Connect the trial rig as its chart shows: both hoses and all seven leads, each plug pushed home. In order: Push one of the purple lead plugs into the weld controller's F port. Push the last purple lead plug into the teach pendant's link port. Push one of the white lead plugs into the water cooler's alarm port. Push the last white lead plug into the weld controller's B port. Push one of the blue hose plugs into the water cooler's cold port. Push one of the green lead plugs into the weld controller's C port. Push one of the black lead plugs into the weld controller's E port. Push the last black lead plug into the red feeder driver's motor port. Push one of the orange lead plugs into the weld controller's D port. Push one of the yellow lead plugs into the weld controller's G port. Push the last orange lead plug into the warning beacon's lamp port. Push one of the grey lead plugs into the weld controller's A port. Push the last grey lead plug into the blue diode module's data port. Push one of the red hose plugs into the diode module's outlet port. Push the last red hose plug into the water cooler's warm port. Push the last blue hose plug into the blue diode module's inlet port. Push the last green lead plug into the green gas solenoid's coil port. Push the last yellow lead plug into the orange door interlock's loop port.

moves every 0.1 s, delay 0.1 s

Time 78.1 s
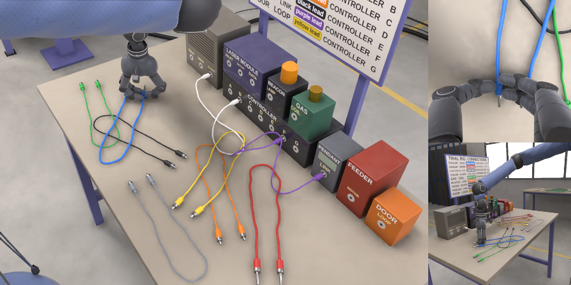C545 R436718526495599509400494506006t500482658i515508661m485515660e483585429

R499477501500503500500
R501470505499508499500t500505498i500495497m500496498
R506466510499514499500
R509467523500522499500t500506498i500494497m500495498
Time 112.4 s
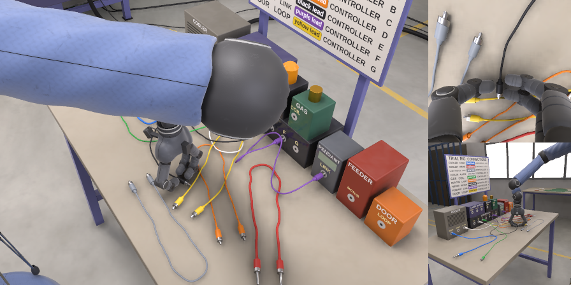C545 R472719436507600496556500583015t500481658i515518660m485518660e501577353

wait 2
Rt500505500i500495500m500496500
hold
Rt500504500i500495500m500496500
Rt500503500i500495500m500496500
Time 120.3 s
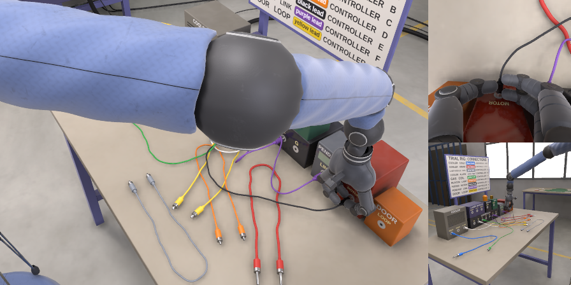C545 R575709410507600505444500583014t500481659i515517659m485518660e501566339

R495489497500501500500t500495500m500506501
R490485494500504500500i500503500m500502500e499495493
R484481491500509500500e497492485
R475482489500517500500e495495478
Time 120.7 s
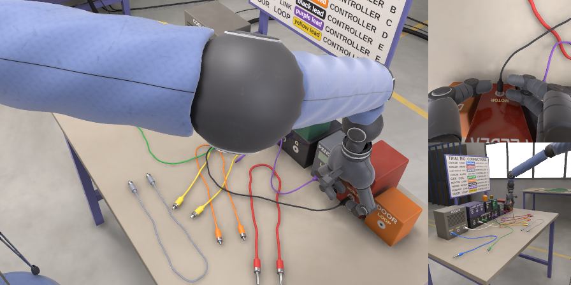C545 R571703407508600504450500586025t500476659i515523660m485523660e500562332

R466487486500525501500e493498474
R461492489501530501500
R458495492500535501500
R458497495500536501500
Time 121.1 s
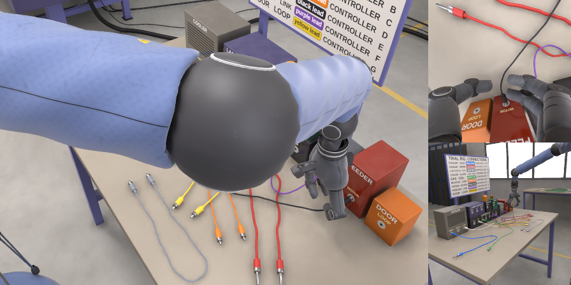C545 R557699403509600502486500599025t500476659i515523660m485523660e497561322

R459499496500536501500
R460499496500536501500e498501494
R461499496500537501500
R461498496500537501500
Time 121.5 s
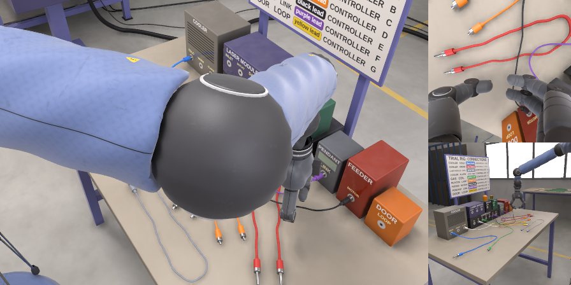C545 R540699400509600497541500591025t500476659i515523660m485523660e495562315

R459500496500536501500
R459501496500535501500
R459504496500534501500
R464511497500530500500e500504501
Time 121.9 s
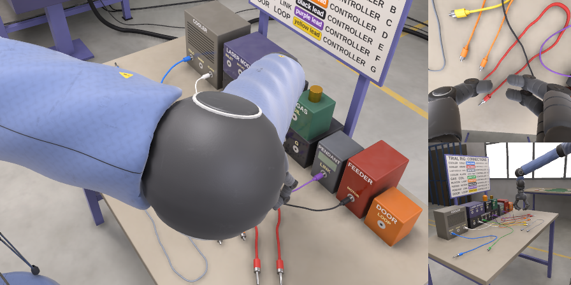C545 R520700398505600493587499550025t500476659i515523660m485523660e493565311

R471518497500525500500
R482520499500518501500
R492520499500511501500
R497513500
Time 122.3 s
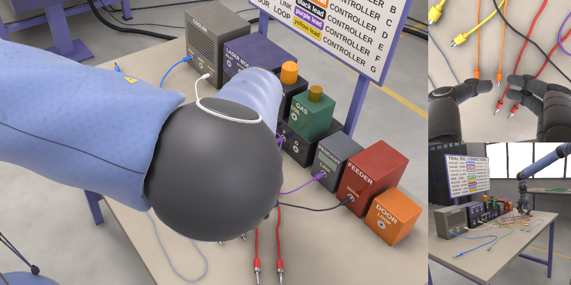C545 R511710397502600491597500523025t500476659i515523660m485523660e494568313

R498507500
hold
hold
R499498500
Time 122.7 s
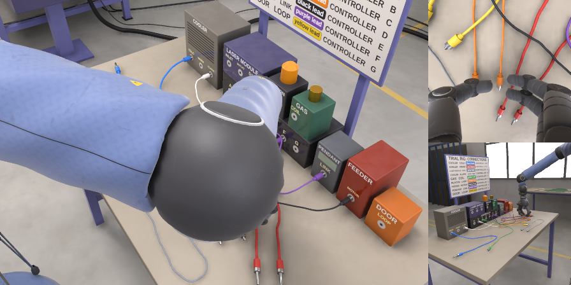C545 R511712397502600491598500522025t500476659i515523660m485523660e494568314

hold
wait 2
R498500500t500502500m500499500
R498502500500501500500t500505498i500497499m500497499
R499503500t500504500i500497500m500497500
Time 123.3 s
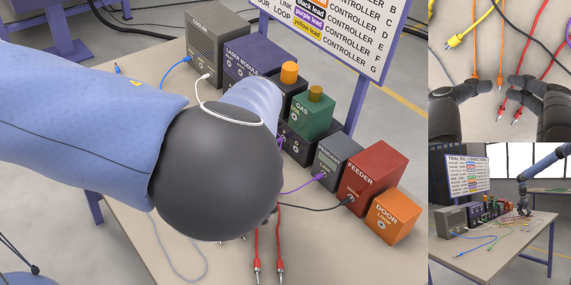C545 R511712397502600491598500522023t500477659i515522660m485523660e494569314

R499503500t500503499i500498499m500498499
R498504501t500506497i500495498m500495498
R498504501501501500500t500499500i500499500m500499500
R499503500t500502499i500496499m500496499
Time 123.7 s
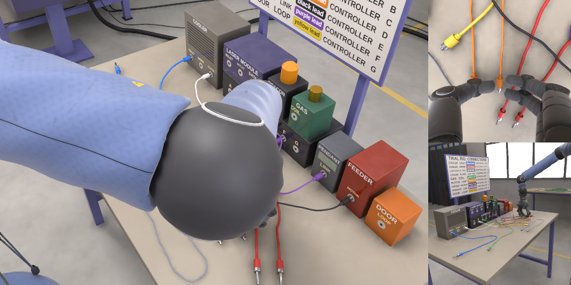C545 R511715397502600491598500521013t500483656i515518658m485518659e494570315

R499503500t500498501i500501501m500500501
R499503500t500503499i500498499m500498499
R499503500t500498501i500501501m500501501
R499504500
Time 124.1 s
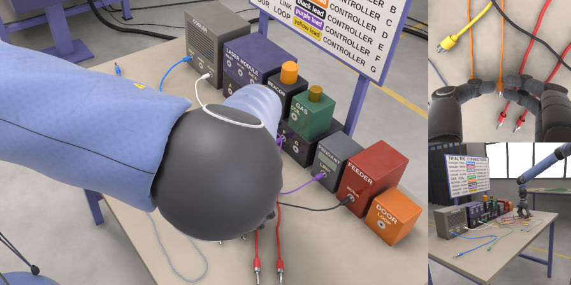C545 R511717397501600492598500521012t500483657i515517659m485517659e494571315

R498504500
R498502500t500499501
hold
hold
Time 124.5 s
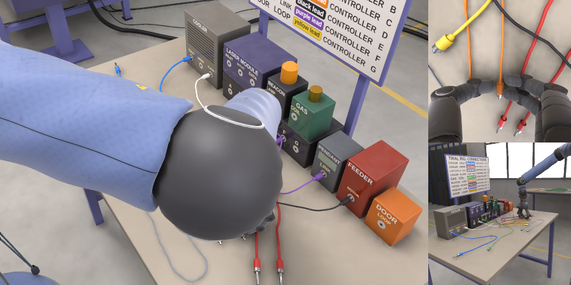C545 R511719398501600492598500520015t500480658i515518659m485518660e494571316

Rt500500501
hold
Rt500505500i500496500m500495500
Rt500505500
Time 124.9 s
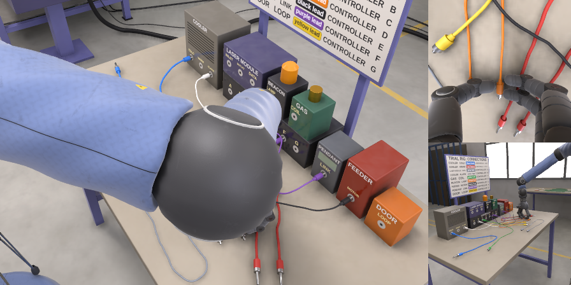C545 R511719398501600492598500521015t500481659i515518659m485518660e494571316

Rt500505500i500496500m500495500
Rt500499500i500496500m500501500
Ri500496501m500501500
Ri500496501
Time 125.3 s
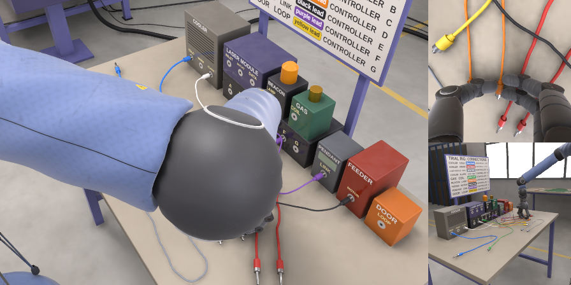C545 R511719398501600492598500521007t500484659i515513660m485515660e494571316

Ri500495500
Ri500495500
Rt500503499i500498499m500498499
Rt500504498i500499498m500497499
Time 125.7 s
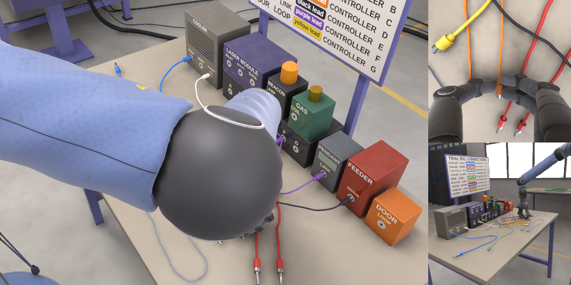C545 R511719398502600492598500521006t500483659i515508661m485515660e494571316

Rt500504498i500499498
hold
Rt500504499i500497499
Rm500497499
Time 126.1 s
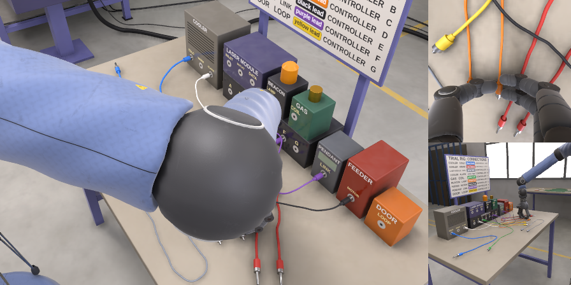C545 R511719398502600492598500521005t500484658i515509660m485514660e494571316

Rt500504498
Rt500505498i500496498m500496499
hold
Rt500506497i500495497m500495498
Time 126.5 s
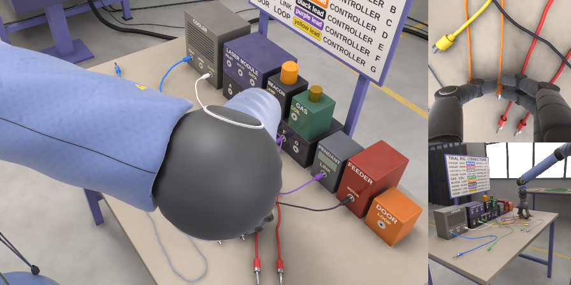C545 R511719398502600492598500521004t500485658i515509660m485514660e494571316

R499497500t500507496i500494497m500494497
R499492500
R499485501500499500500t500508496i500493497
R499476503500496500500i500493496m500493496e500491497
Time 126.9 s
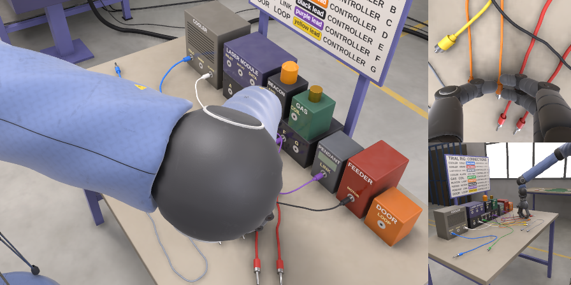C545 R511717398502600492598500521004t500485659i515509660m485514660e494571315

R499469508500491500500e501488499
R499463518500484500500t500509494i500492495m500492496
R500461528499477500500t500510494
R501462542499469500500i500491495m500491496
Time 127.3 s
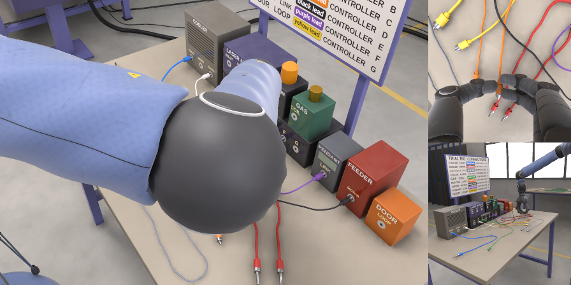C545 R512701405504600493590500544004t500485659i515509661m485514660e495565316

R501468552499463500500t500511494e513490539
R500479557499461499500
R499488559499460499500t500512493i500490494m500490495
R498494558500460500500i500489494
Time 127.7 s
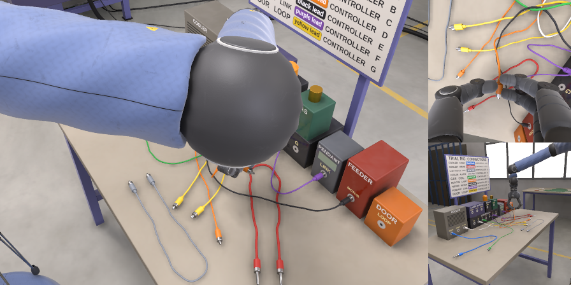C545 R512691430507600496549500587004t500485659i515509661m485514660e500562335

R498497558500460500500e508499548
R497500558500459499500t500513492m500488494e506499549
R498504559500460499500e504501549
R500512558501463499500e502504551
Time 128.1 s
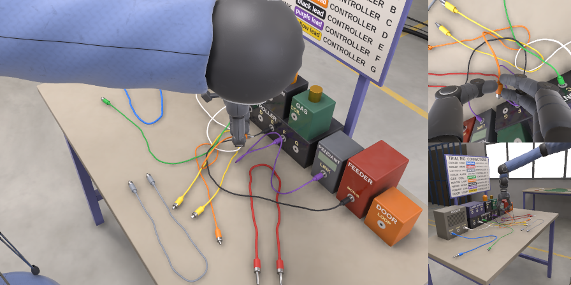C545 R512692457508600500488501599004t500485659i515509661m485514661e503561358

R502521551501467499500
R505525541501472499500
R507526530501479500500
R508522520501486500500
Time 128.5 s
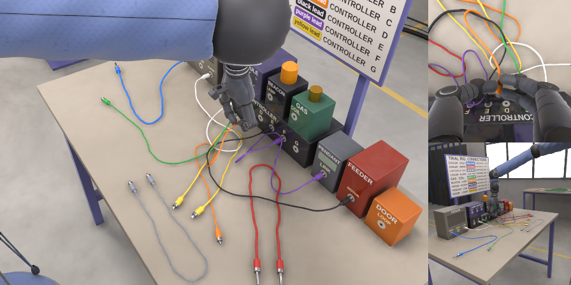C545 R514704476507600504448500585003t500485659i515509661m485514661e502566376

R509516512501492499500
R507509507
R503504503
R501500501
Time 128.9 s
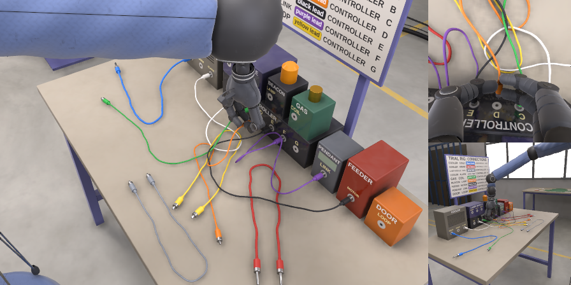C545 R518709480507600505442500581003t500485659i515509661m485514661e501569381

hold
hold
hold
hold
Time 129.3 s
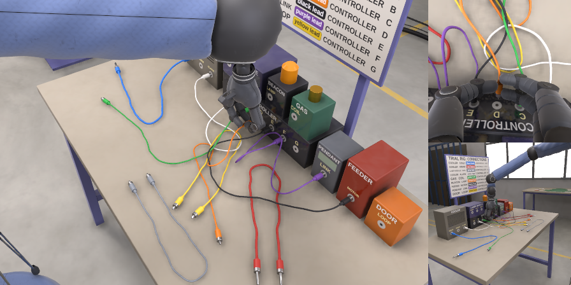C545 R518709480507600505442500581003t500485659i515509661m485514661e502569381

hold
hold
R500499501
R502499502500501500500
R503498502500501501500
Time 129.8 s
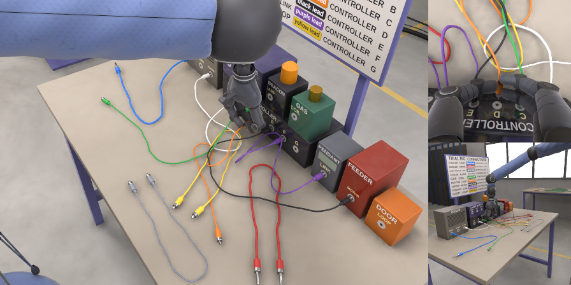C545 R519709481507600505442500582003t500485659i515509661m485514661e501569382

R503498502500501501500
R503499503499501500500
R503499503499501500500
R502498502
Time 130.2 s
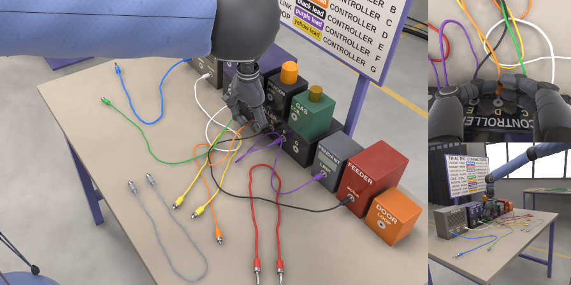C545 R521710482506600504444500583003t500485659i515509661m485514661e501570384

R502498502
R503498502e499500508
R503498502
R502498503
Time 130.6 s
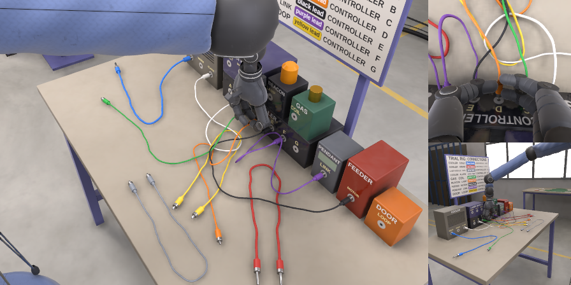C545 R522709483506600504443500583003t500485659i515509661m485514661e501569385

R502499502
R503498502
R504498503
R504498503
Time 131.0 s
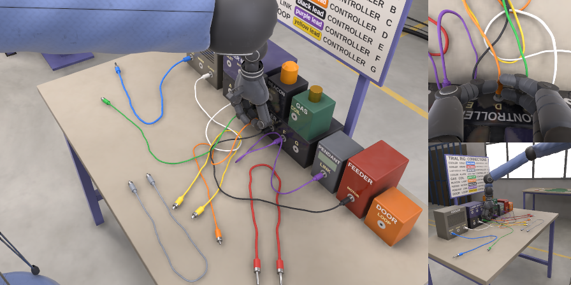C545 R523710484506600504443500582003t500485659i515509661m485514661e501569387

R505497504t500514492i500488493
R506497504
R505498504
hold
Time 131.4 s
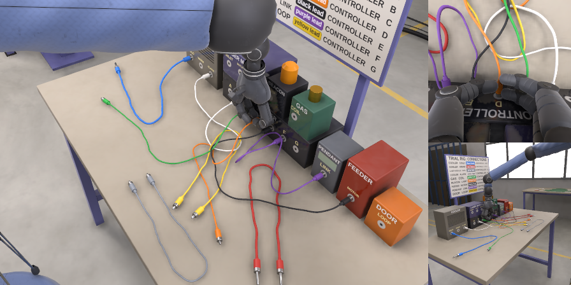C545 R524709484506600504443500582003t500485659i515509661m485514661e500570388

hold
hold
hold
hold
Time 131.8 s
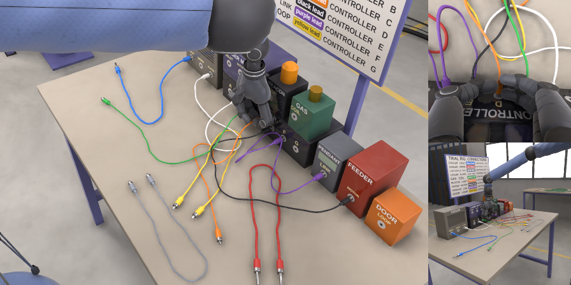C545 R524709484506600504443500582003t500485659i515509661m485514661e500570388

hold
hold
hold
hold
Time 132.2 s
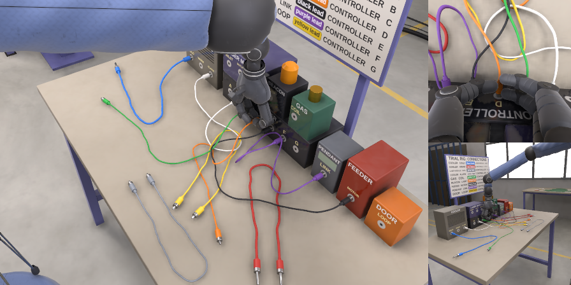C545 R524709484506600504443500582003t500485659i515509661m485514661e500570388

hold
hold
hold
hold
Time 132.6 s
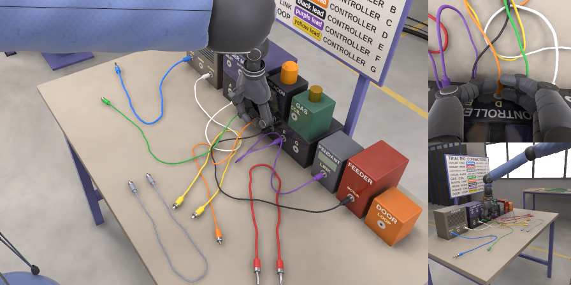C545 R524709484506600504443500582003t500485659i515509661m485514661e500570388

hold
hold
hold
hold
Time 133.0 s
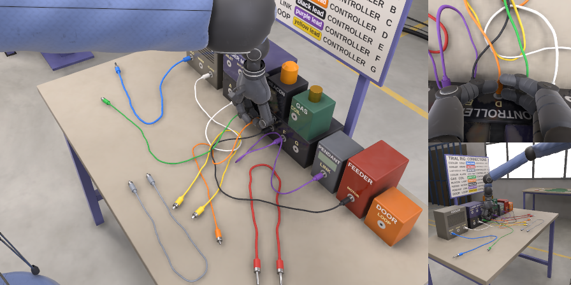C545 R524709484506600504443500582003t500485659i515509661m485514661e500570388

hold
hold
hold
hold
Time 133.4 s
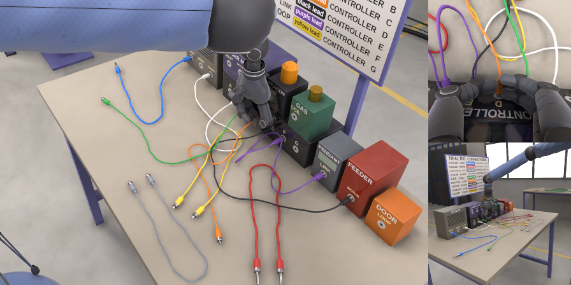C545 R524709484506600504443500582003t500485659i515509661m485514661e500570388

hold
hold
hold
hold
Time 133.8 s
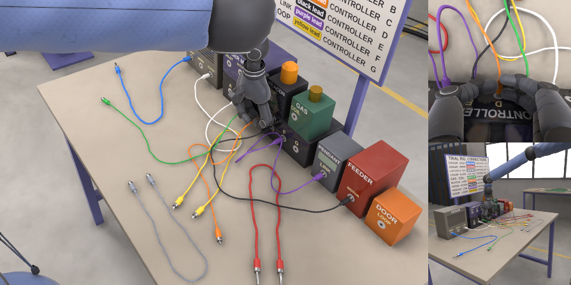C545 R524709484506600504443500582003t500485659i515509661m485514661e500570388

hold
hold
R502497501
R499497500t500510493i500492494m500492495
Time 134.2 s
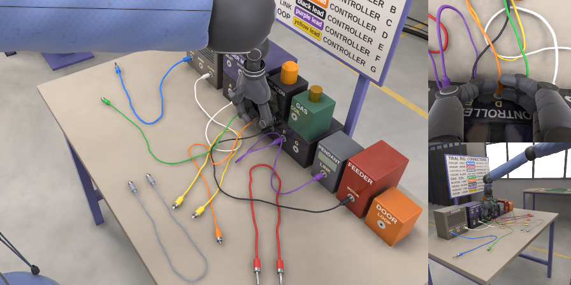C545 R524709484506600504443500582003t500486659i515509661m485514661e500570387

R499496499t500500498i500503497m500500498
R499495499t500492499i500512499m500507499
R498492499t500490500i500513500m500509500
R495489498500499500500i500511501
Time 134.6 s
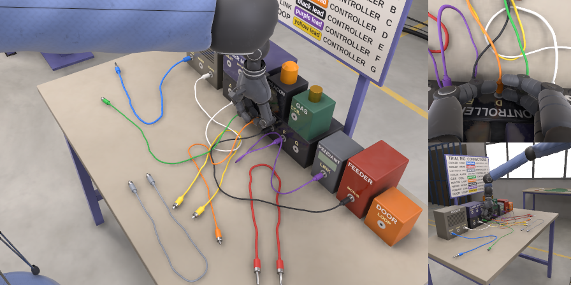C545 R524708484506600504443500582017t500479658i515518660m485519660e501569386

R490484494500494500500i500505500m500504500
R485481490500488500500t500499500m500501500
R481483485500480500500e503485482
R478487479500473500500e503484478
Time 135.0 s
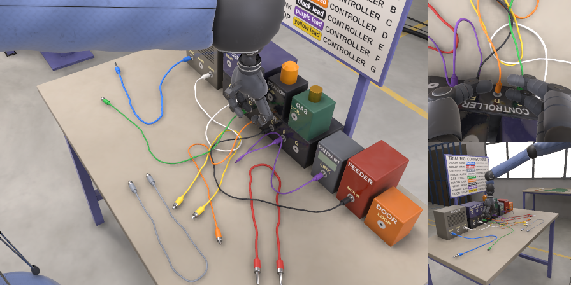C545 R519701480505600506429500570025t500476659i515523660m485523660e502563379

R478492473500467500500
R480496469500463500500
R482498468499462501500
R484498469499461501500
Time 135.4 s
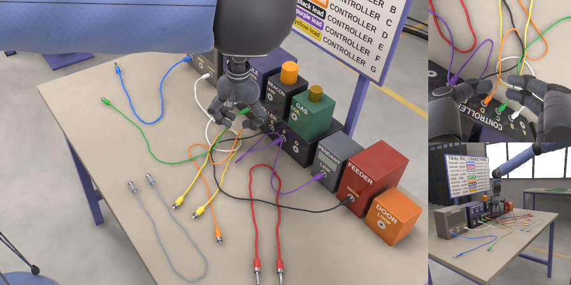C545 R510699467502600508403500523025t500476659i515523660m485523660e503558366

R485498471500461500500e501490478
R486498471500461500500e500492478
R487498472500461501500e499503475
R488499472500462501500e499504476
